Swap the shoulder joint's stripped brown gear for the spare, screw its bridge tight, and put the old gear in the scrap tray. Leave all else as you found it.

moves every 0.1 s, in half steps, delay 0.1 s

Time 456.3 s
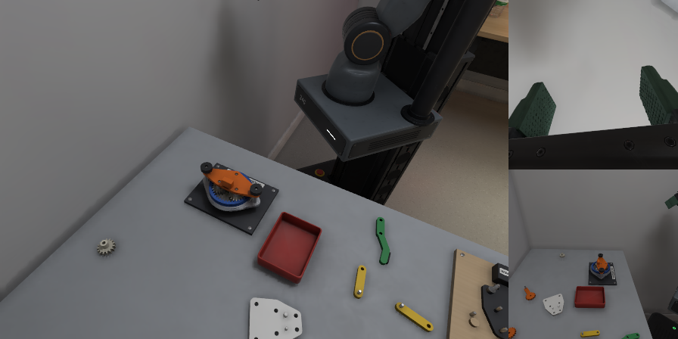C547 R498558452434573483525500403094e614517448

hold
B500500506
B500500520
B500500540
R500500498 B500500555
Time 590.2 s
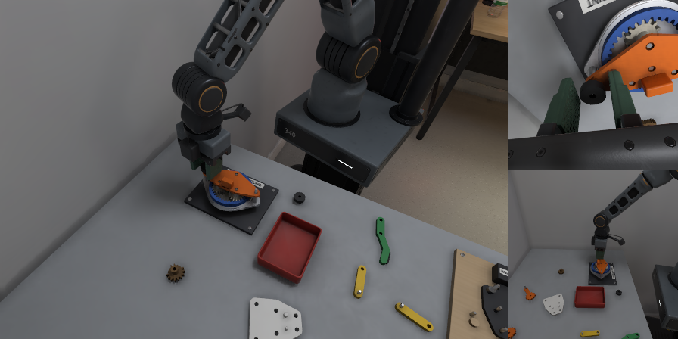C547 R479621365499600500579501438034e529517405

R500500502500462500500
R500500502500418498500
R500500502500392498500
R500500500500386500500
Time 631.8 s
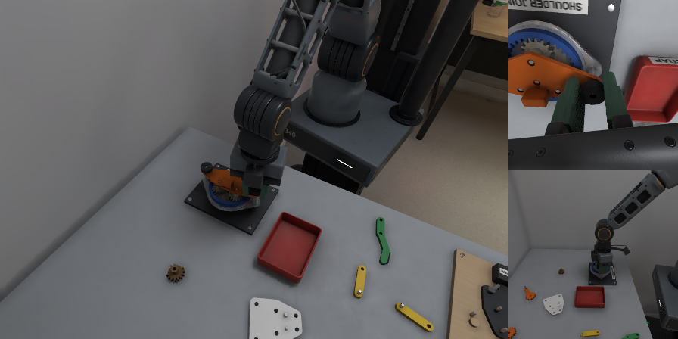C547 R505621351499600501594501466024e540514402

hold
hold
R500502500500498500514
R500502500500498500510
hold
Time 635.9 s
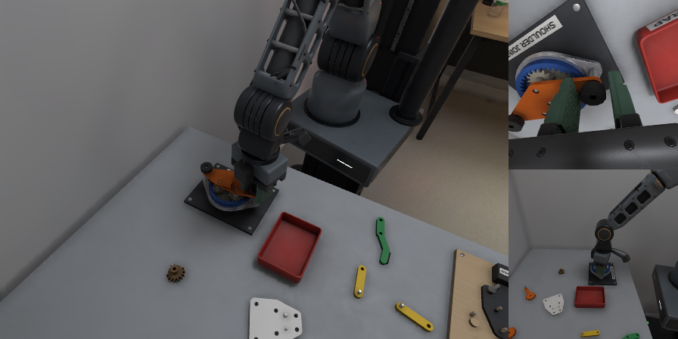C547 R505621351499600501569501428034e540514401

hold
R500498500500502500486
hold
R500498500500502500500
R500500500500510500500
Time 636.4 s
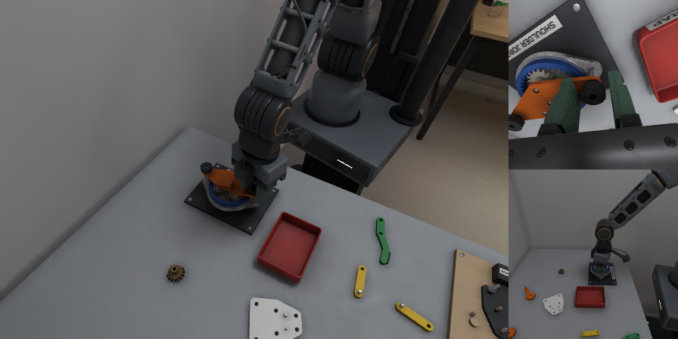C547 R505621351499600501569501427034e540514402

R500500500500548500500
R500500500500590500500
R500500500500612500500
R500500500500616500500
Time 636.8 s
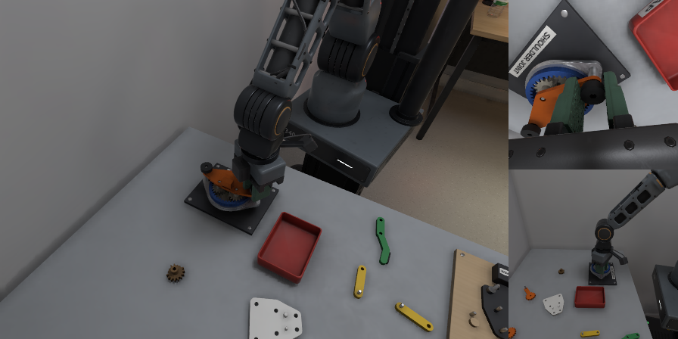C547 R505621351499600501532501405025e540514402

R500500500500616500490
R500500500500616502500
R500500500500616502500
R500500500500614502500
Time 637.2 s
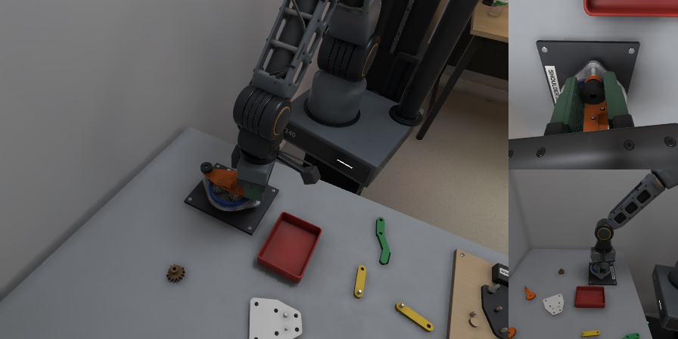C547 R505621351499600501452500413025e540514402

R500500500500616500500
R500500500500616502500
R500500500500616502500
R500500500498616502500
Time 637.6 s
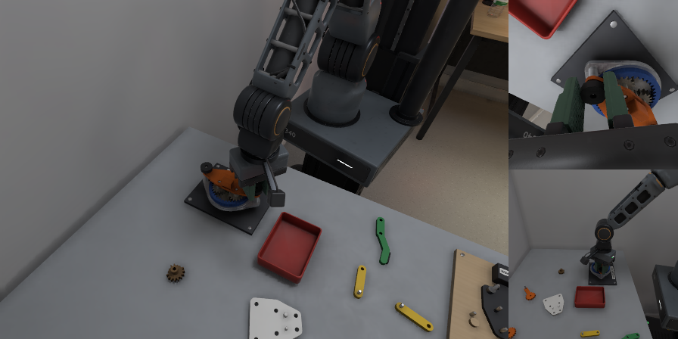C547 R505621351499600501403500477024e540514402

R500500500498616502500
R500500500500616502500
R500502500500616502500
R500502500500616502500
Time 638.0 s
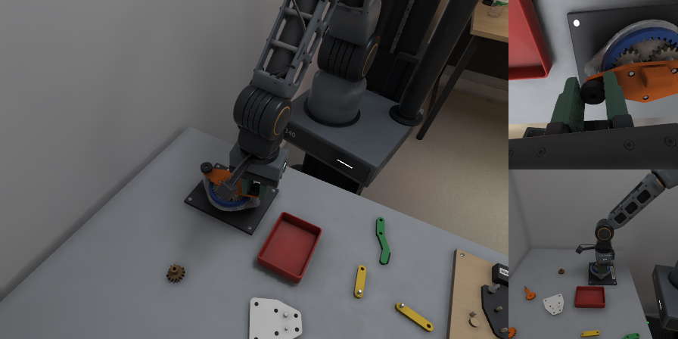C547 R505621351500600500412499547024e540514402

R500502500500616502500
R500502500500616502500
R500502500502616502500
R500502500502616500500
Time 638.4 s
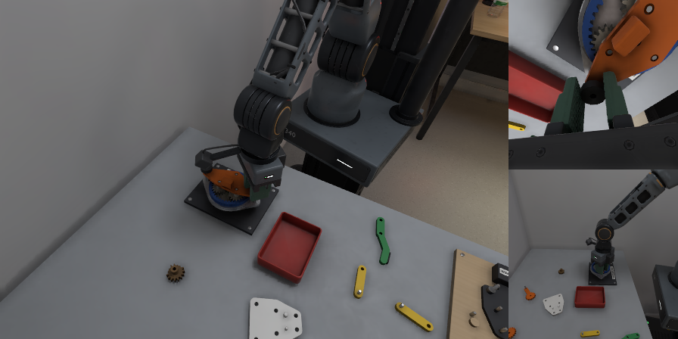C547 R505621351499600500476500597024e540514402

R500502500500614500500
R500502500500616502500
R500502500502616502500
R500502500500616500500
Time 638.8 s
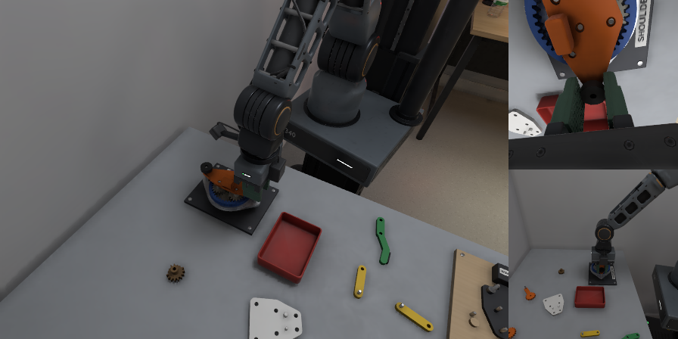C547 R505621351499600500564500577024e540514402

R500502500500616500500
R500502500500616500500
R500502500500616500500
R500502500500608502500
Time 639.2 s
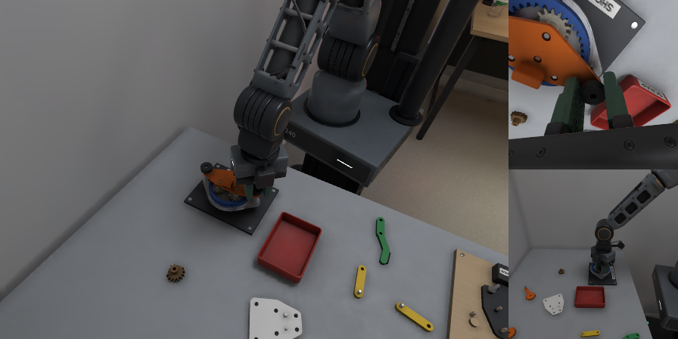C547 R505621351499600501600501505024e540514402

R500502500500570502500
hold
hold
R500502500500500500500
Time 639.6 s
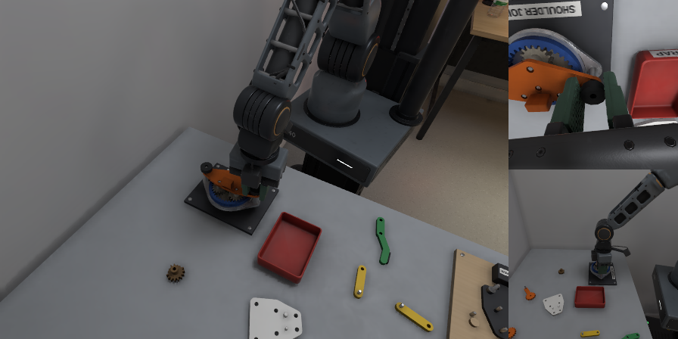C547 R505621351500600500593501464024e540514402

hold
hold
R500502500500498500514
R500502500500498500510
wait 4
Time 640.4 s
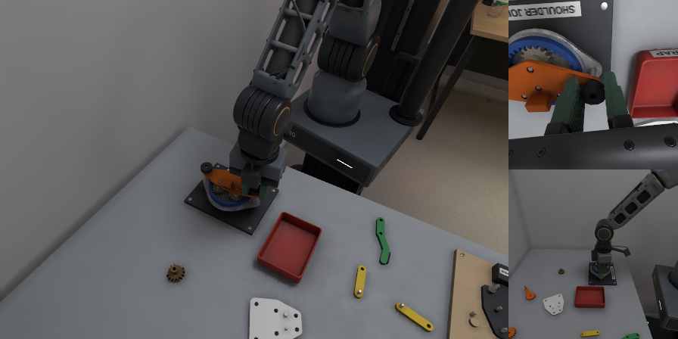C547 R505621351500600500593501464025e540514402

hold
hold
R500498500500492500500
R500498500500454500500
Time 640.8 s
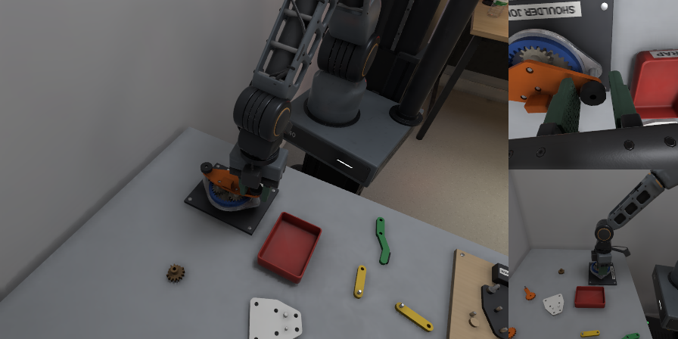C547 R505621351500600501594501465034e540514401

R500500500500412500500
R500500500500390500500
R500500500500384500500
R500500500500384500500
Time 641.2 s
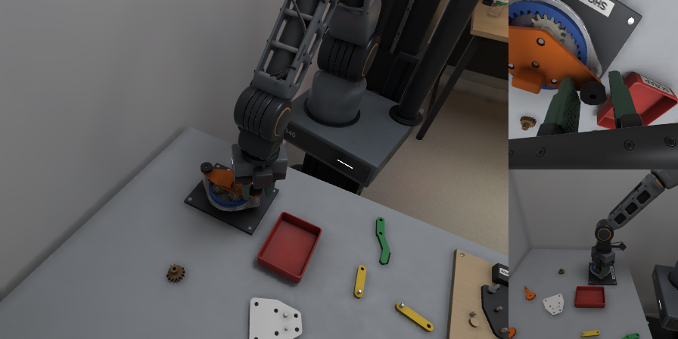C547 R505621351499600501597501526034e540514401

R500500500500384500500
R498500500500384498500
R498500500500384498500
R500500500500384500500
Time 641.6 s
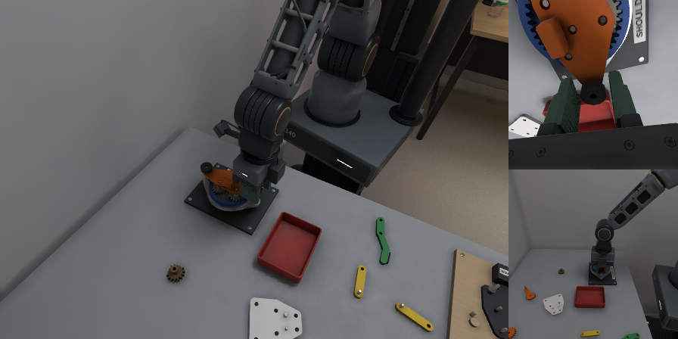C547 R505621351499600500536500593034e540514402

R500500500500384500500
R500500500500384500500
R500500500502384500500
R500500500502384500500
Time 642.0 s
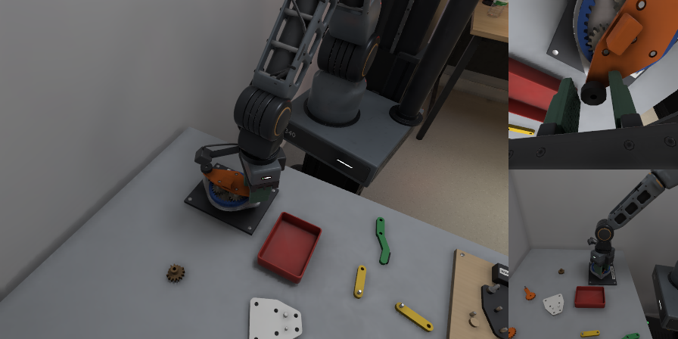C547 R505621351499600500455499590034e540514402

R500500500500384498500
R500500500500384498500
R500500500500384500500
R500500500500384500500
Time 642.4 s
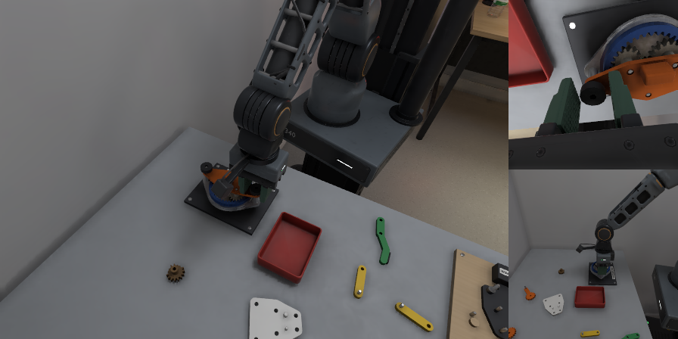C547 R505621351499600500407499537034e540514402

R500500500500384498500
R500500500500384498500
R500500500500384500500
R500500502500386500500
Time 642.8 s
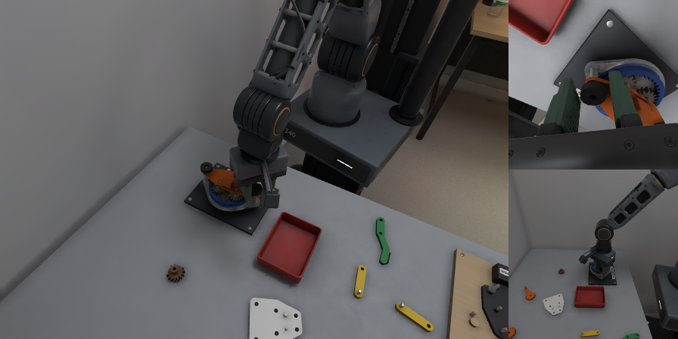C547 R505621351499600500415500447034e540514402

R500500500500384500500
R500500500500384500500
R500500500500384500500
R500500500500384500500
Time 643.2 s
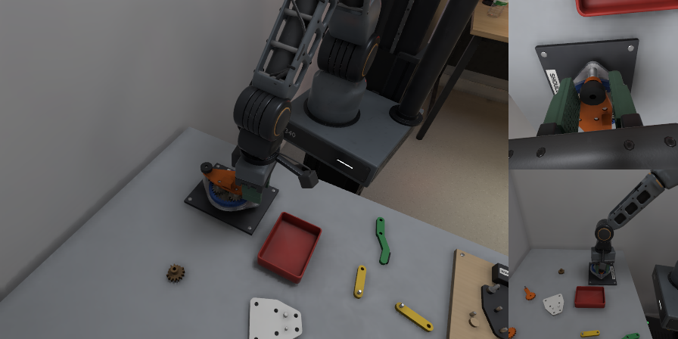C547 R505621351499600500472500404034e540514401

R500500500500384500500
R500500500500384500500
R500500500500392498500
R500500500500430498500
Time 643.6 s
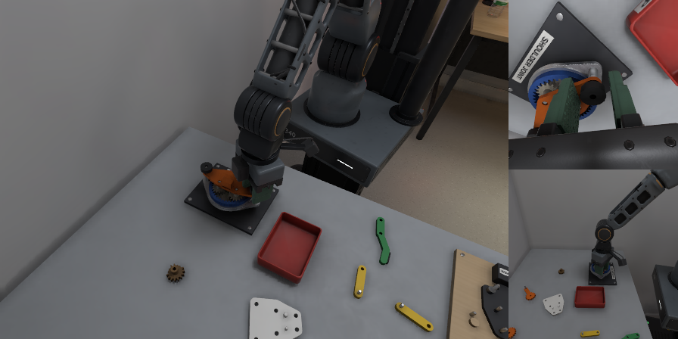C547 R505621351499600500559501420034e540514401

R500500500500472500500
hold
hold
R500498500500502500485
R500498500500504500500
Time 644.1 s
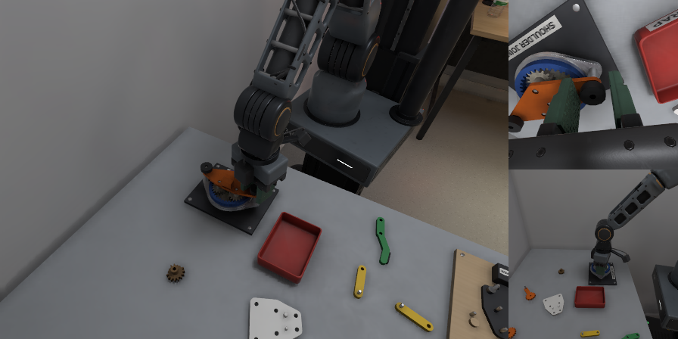C547 R505621351499600500569501428034e540514401

hold
R498500500500510500500
R500500500500548500500
R500500500500590500491
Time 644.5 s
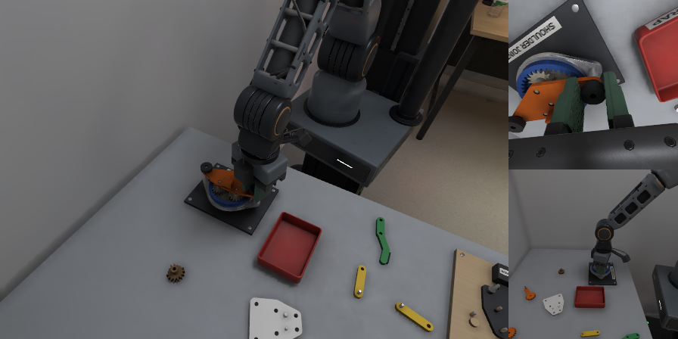C547 R505621351499600500563501423025e540514402

R500500500500610500500
R500500500500614500500
R500500500500616502500
R500500500500616502500
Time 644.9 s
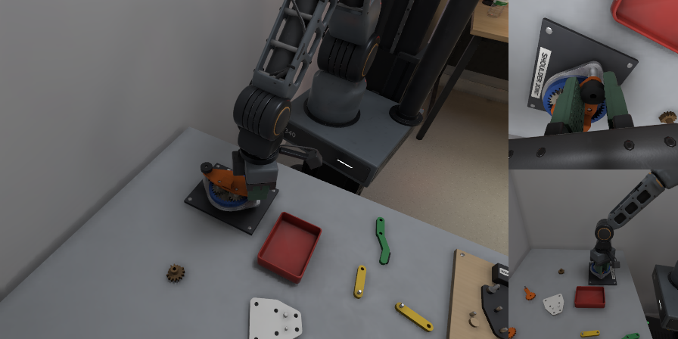C547 R505621351500600500491500400024e540514402

R500500500500616500500
R500500500500616500500
R500500500500616500500
R500500500500616502500
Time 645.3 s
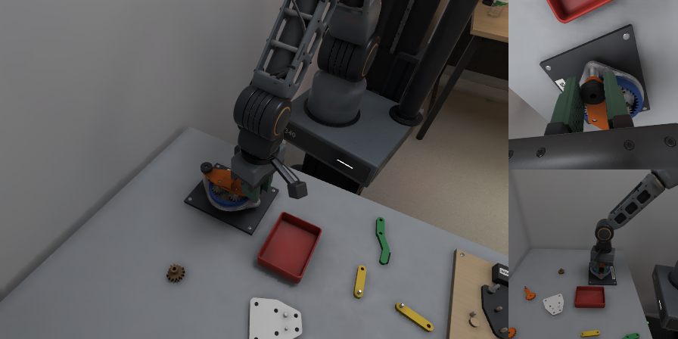C547 R505621351499600500420500440024e540514402

R500500500500616502500
R500500500500616502500
R500500500500616502500
R500500500500616502500
